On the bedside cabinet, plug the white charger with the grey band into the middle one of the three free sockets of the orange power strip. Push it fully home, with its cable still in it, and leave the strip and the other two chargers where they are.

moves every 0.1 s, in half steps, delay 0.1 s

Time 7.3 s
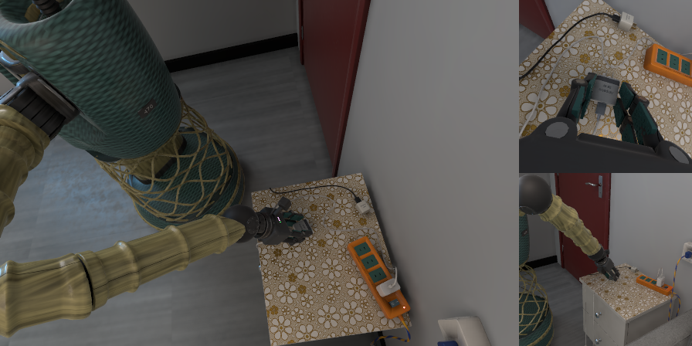C562 R498708311553583516542490410042e394576256

R530484486472476513500e569420601
R532488486472476513500e552456571
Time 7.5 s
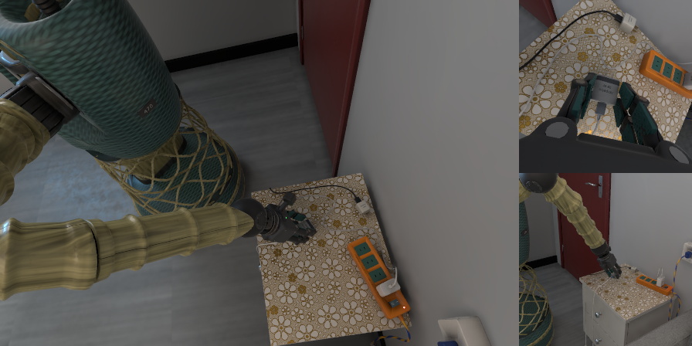C562 R500705310548587511550483415042e402564267

R531490484472476513500e539480546
R531490487472476513500e534494531
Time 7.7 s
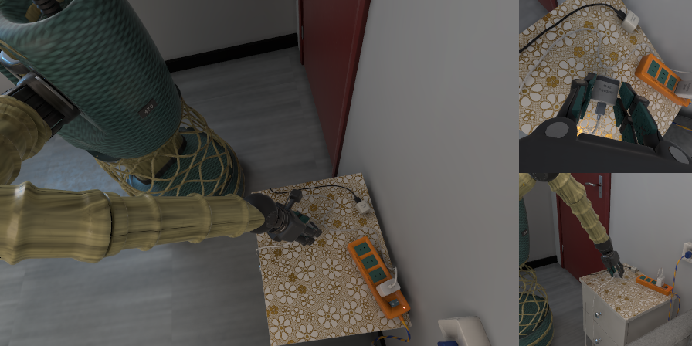C562 R504704308543590506559478422042e407559275

R531490487472476513500e532500525
R531490487472476513500
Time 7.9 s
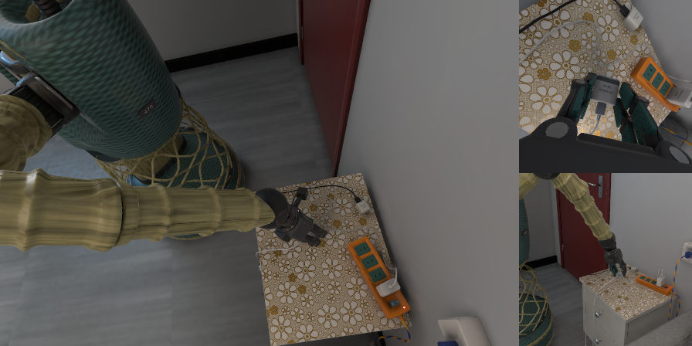C562 R507703307538593501567473430042e411558278

R531490487473476512500
R531490487473476512500
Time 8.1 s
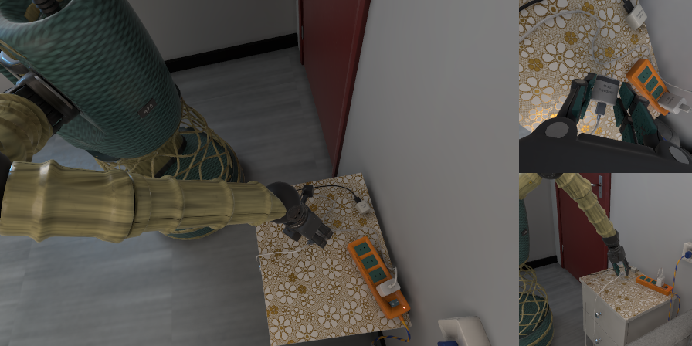C562 R510702305533594495574470440042e414559281

R531490487471476512500
R532490486471476512500
